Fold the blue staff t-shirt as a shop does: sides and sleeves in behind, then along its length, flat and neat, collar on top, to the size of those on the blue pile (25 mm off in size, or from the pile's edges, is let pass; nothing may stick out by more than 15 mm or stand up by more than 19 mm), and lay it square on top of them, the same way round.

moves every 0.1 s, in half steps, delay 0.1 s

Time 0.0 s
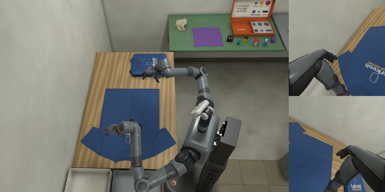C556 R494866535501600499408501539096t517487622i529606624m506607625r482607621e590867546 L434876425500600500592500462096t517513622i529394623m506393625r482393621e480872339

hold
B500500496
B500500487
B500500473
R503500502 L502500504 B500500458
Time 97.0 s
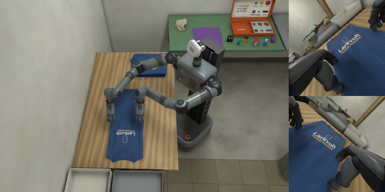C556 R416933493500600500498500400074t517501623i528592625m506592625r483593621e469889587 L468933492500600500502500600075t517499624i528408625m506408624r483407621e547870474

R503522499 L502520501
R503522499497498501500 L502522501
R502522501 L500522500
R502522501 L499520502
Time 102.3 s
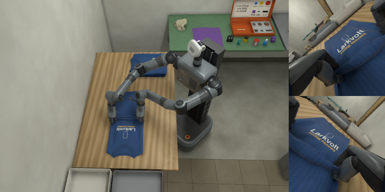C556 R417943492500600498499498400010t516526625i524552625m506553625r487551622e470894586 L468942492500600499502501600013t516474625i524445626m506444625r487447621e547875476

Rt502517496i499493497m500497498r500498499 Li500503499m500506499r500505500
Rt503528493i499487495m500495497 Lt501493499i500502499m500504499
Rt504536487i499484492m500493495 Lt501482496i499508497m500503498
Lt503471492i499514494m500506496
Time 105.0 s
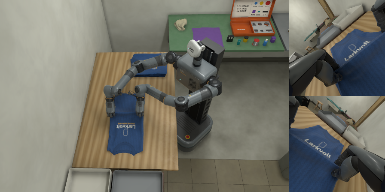C556 R416924492500600500499500400003t516531624i524551625m506551625r487549622e467886587 L468923492500600499501501600005t517471624i524449625m506449625r487451622e547859474

R500464500 L500466500e503472499
R502472501 L503470499501500498500e502464504
R500470500 L501468498e501464505
R500472500 L500472500
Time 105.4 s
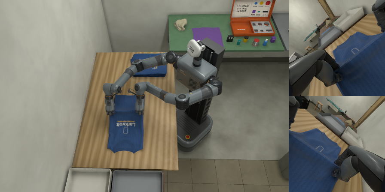C556 R416917493500600500499500400003t516531624i524551625m506551625r487549622e467883587 L468916492500600500502500600005t517471624i524449625m506449625r487451622e548852474

R500472500 L502474501
R500474500 L502474501
R500478500 L500478500
R500482500 L500482500
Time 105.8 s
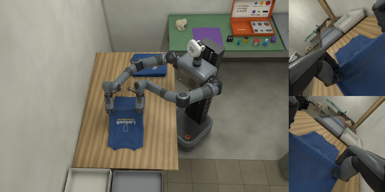C556 R416912492500600500499500400003t516531624i524551625m506551625r487549622e466880587 L468910492500600500502500600005t517471624i524449625m506449625r487451622e548849474

R500486500 L500488500
hold
hold
hold
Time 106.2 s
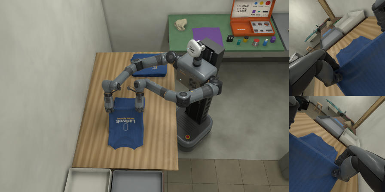C556 R416909492500600500499500400003t516531624i524551625m506551625r487549622e466879586 L468908492500600500502500600005t517471624i524449625m506449625r487451622e548848474

hold
L502498501
hold
R500496500 L500496500
R500488500e500488500 L500488500e500488500
R500478500e500478500 L502478501e500476500
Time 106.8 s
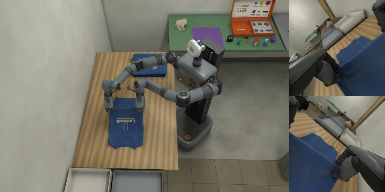C556 R416908492500600500499500400003t516531624i524551625m506551625r487549622e466879586 L468907492500600500502500600005t517471624i524449625m506449625r487451622e548848474

R502470501e500468500 L503470499e500468500
R502462501e500462500 L503464499e500462500
R500454500e500456500 L500454500e500458500
R500448500e498454499 L500446500e500454500
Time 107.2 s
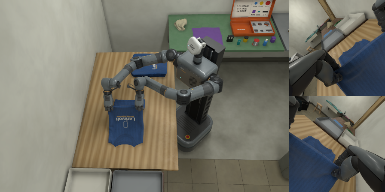C556 R416901492500600500499500400003t516531624i524551625m506551625r487549622e466873586 L468900492500600500502500600005t517471624i524449625m506449625r487451622e548841474

R500450500e498456499 L502450501e500456500
R502458501e500462500 L502460501e500460500
R502458501e500460500 L500460500e500460500
R500456500e500458500 L500458500e500458500
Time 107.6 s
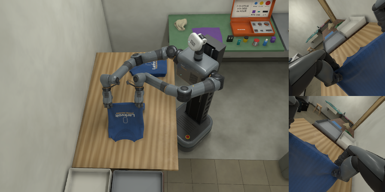C556 R416891493500600500499500400003t516531624i524551625m506551625r487549622e466863586 L468890492500600500502500600005t517471624i524449625m506449625r487451622e549832474

R500460500e500458500 L502460501e500460500
R500460500e500460500 L503460499e500460500
R500462500e500462500 L501462498e500462500
R500464500e500464500 L500464500e500464500
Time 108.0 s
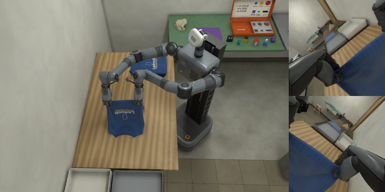C556 R416882493500600500499500400003t516531624i524551625m506551625r487549622e466854586 L468881492500600500502500600005t517471624i524449625m506449625r487451622e549823474

R500464500e501464498 L500464500e500464500
R502458501e501460498 L502458501e500460500
R502454501e500456500 L502454501e500456500
R502458501e500456500 L502458501e500458500
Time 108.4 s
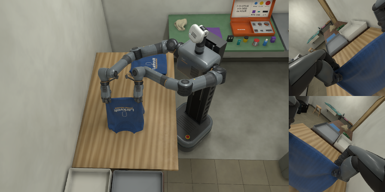C556 R416874493500600500499500400003t516531624i524551625m506551625r487549622e466846586 L468872492500600500502500600005t517471624i524449625m506449625r487451622e549814474

R500454500e500456500 L502456501e500456500
R500458500e500458500 L500458500e500458500
R500458500e500458500 L501458498e500458500
R500460500e500460500 L500460500e500460500
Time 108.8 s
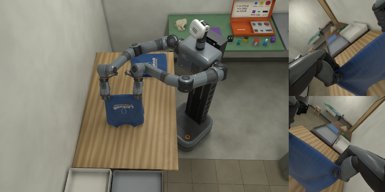C556 R416864493500600500499500400003t516531624i524551625m506551625r487549622e466837586 L468863492500600500502500600005t517471624i524449625m506449625r487451622e549805474

R500458500e500460500 L502460501e500460500
R503458499e500460500 L502458501e500460500
R502458501e500460500 L501458498e500460500
R500460500e500460500 L500460500e500460500
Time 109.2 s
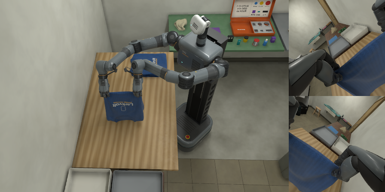C556 R416855492500600500499500400003t516531624i524551625m506551625r487549622e466828586 L468854492500600500502500600005t517471624i524449625m506449625r487451622e549796474

R500460500e500460500 L502460501e500460500
R500462500e500462500 L502462501e500462500
R502466501e500464500 L501466498e500464500
R502472501e502466501 L500472500e498466499
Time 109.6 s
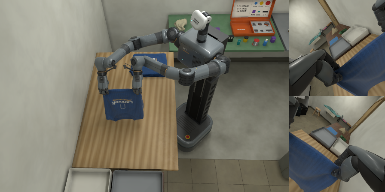C556 R416847493500600500499500400003t516531624i524551625m506551625r487549622e466820586 L468846492500600500502500600005t517471624i524449625m506449625r487451622e549788474

R500480500e502474501 L502480501e498476499
R500490500 L502490501e500486500
Le500498500
hold
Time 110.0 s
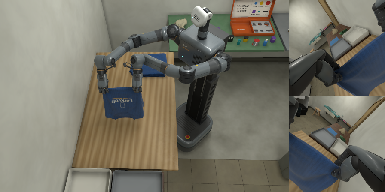C556 R416844493500600500499500400003t516531624i524551625m506551625r487549622e466814586 L468843492500600500502500600005t517471624i524449625m506449625r487451622e548782474

hold
hold
hold
hold
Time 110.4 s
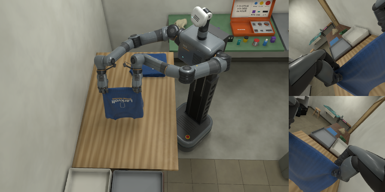C556 R416844493500600500499500400003t516531624i524551625m506551625r487549622e466814586 L468843492500600500502500600005t517471624i524449625m506449625r487451622e548783474

hold
hold
hold
hold
hold
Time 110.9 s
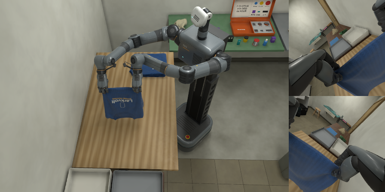C556 R416844493500600500499500400003t516531624i524551625m506551625r487549622e466814586 L468843492500600500502500600005t517471624i524449625m506449625r487451622e548783474

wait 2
B495500500
B483500500
B468500499
B455500499
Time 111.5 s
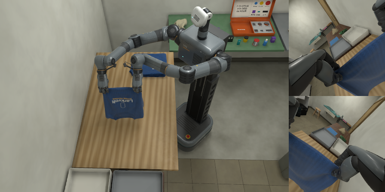C556 R417845494501600500499500400003t516531624i524551625m506551625r487549622e468814588 L469844493501600500501500600005t517471624i524449625m506449625r487451622e551783476

B447500499
B444500499
B448500499
B458500499
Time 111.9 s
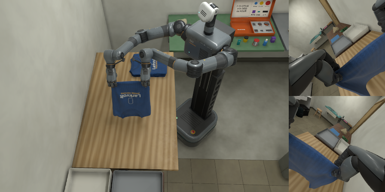C556 R433844509501600500499500400003t516531624i524551625m506551625r487549622e484814605 L485843508500600500502500600005t517471624i524449625m506449625r487451622e567782490

B471500499
B487500500
B499500496
B502500488
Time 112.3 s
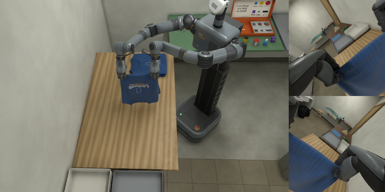C556 R445843521500600499498499400003t516531624i524551625m506551625r487549622e494814613 L497842520499600499502501600005t517471624i524449625m506449625r487451622e576783500

B501500476
B500500465
R512488519 L512490519 B500500455
B499500447
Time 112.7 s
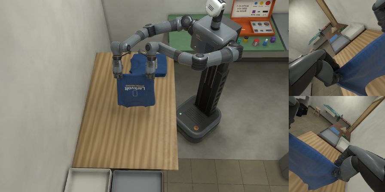C556 R439845528500600500492500400003t516531624i524551625m506551625r487549622e495814620 L490843524500600501508499600005t517471624i524449625m506449625r487451622e570782502

B499500440
R493506496 B500500434
R497502498 L497502498 B501500429
B500500424
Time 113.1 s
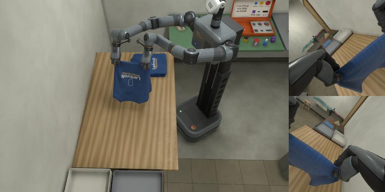C556 R431844562500600500475500403003t516531624i524551625m506551625r487549622e502814641 L482843549500600500525500597005t518470624i524449625m506449625r487451622e556783513

R505494508 B500500420
B500500418
B500500418
B500500419
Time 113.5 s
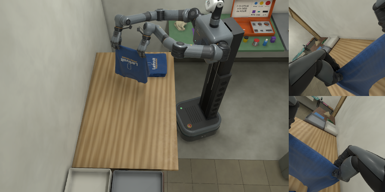C556 R430844607500600500453500412003t515531624i524551625m506551625r487549622e517814667 L476843582500600500547500588005t519470624i524448625m506449625r487452622e539783529

B500500421
B500500426
B500500430
B500500436
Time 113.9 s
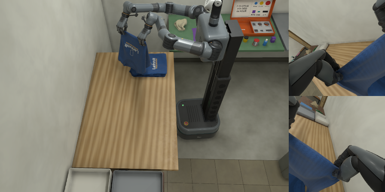C556 R439844650500600500434500425003t514531624i524551625m506552625r487550622e538814688 L478843615500600500566500575005t519470624i524448625m506449625r487452622e527783550

R502498497 B500500443
B500500452
L499498495 B500500460
R499498495 B500500470
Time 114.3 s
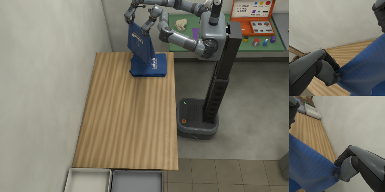C556 R453844681500600499422500438003t514531624i524551625m506552625r487550622e557814700 L485843640500600500578500562004t520470624i524448625m506449625r487452622e522783566

R499498495 B500500480
L500500496 B500500490
R498500496 L499500495
hold
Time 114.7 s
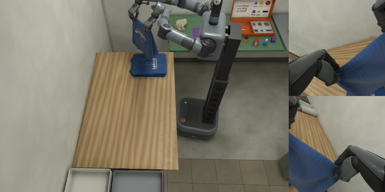C556 R459844691500600499418500443003t514531624i524551625m506552625r487550622e564814704 L489843649500600500583500556004t520470624i524448625m506449625r487452622e520783572

hold
R500498500
hold
hold
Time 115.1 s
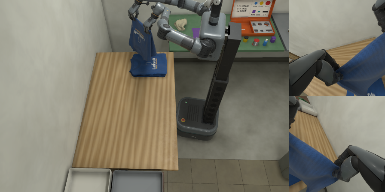C556 R459844690500600500418500443003t514531624i524551625m506552625r487550622e564814704 L488843648500600500582500557004t520470624i524448625m506449625r487452622e520783572

hold
hold
hold
hold
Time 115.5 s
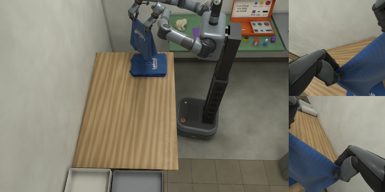C556 R459844691500600500418500443003t514531624i524551625m506552625r487550622e564814704 L488843648500600500582500557004t520470624i524448625m506449625r487452622e520783572

hold
hold
hold
hold
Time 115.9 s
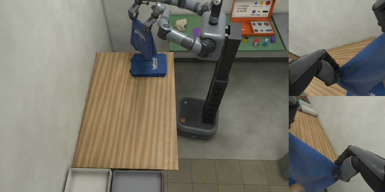C556 R459844691500600500418500443003t514531624i524551625m506552625r487550622e564814704 L488843648500600500582500557004t520470624i524448625m506449625r487452622e520783572

hold
hold
hold
hold
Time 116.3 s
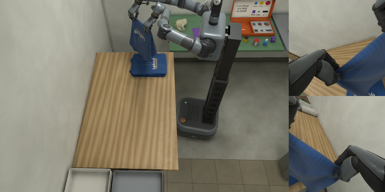C556 R459844691500600500418500443003t514531624i524551625m506552625r487550622e564814704 L488843648500600500582500557004t520470624i524448625m506449625r487452622e520783572

hold
hold
hold
hold
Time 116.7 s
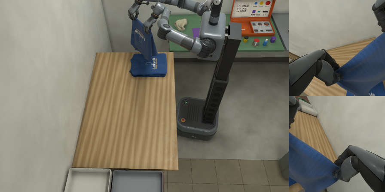C556 R459844691500600500418500443003t514531624i524551625m506552625r487550622e564814704 L488843648500600500582500557004t520470624i524448625m506449625r487452622e520783572

hold
hold
hold
hold
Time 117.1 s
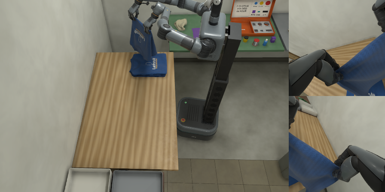C556 R459844691500600500418500443003t514531624i524551625m506552625r487550622e564814704 L488843648500600500582500557004t520470624i524448625m506449625r487452622e520783572

R498498496500502500500 L494500494500502500500
R492498493499504502500 L487500490499504502500
R488498493498504503500 L482500487498504503500
R488498493498506503500 L478500487498506503500
